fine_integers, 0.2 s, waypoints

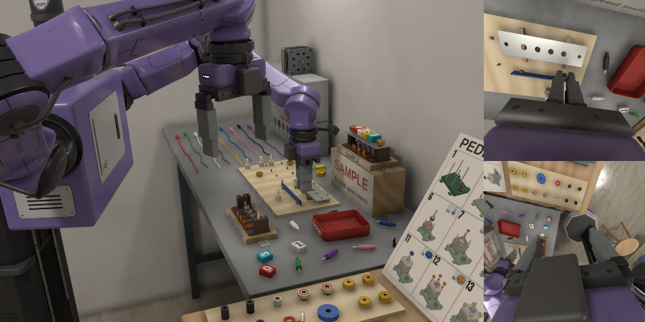R 410 -246 313, 1 0 -100, -76 -65 0, 94. L 554 158 53, 0 0 -100, 28 -96 0, 10. Base. Camera 441 -968 545, -3 94 -35, 100 1 -6
41032,-24619,31306,-28509,13195,-96,9400,55390,15762,5261,31070,4442,7,996,0,0,0

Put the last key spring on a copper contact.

40974,-24565,31339,-28511,13093,-38,9400,54013,14429,9247,31323,1991,1,642,-6,0,-8
